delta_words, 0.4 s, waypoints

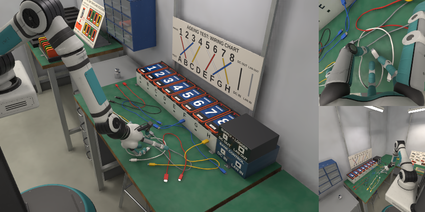R -71 813 908, 46 77 45, -55 64 -53, 33, tips 0 -24 147, 111 -36 131, 14 20 147, -14 20 147, -112 -37 129. Base. Camera 861, -1 57 82, 100 1 0

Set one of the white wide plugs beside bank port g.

R right 1 down 22 ccw 6 close 2t500502500i503499498m499498500r501499499l500500500 B500500500
